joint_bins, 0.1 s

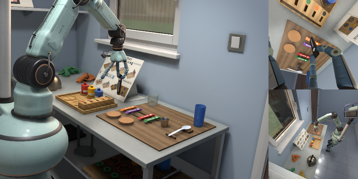R joints -15 25 96 -4 50 17, 522 130 210, 10 -1 -99, 99 1 10, 87, tips 0 -115 125, 18 10 147, -18 9 147. Torso joints 319. Base. Camera -398 -1020 560, 64 71 -28, 75 -66 5

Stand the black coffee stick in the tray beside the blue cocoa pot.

118 132 127 123 123 141 154 128 128 128 128 128 128 128 128 128 128 128 128 128
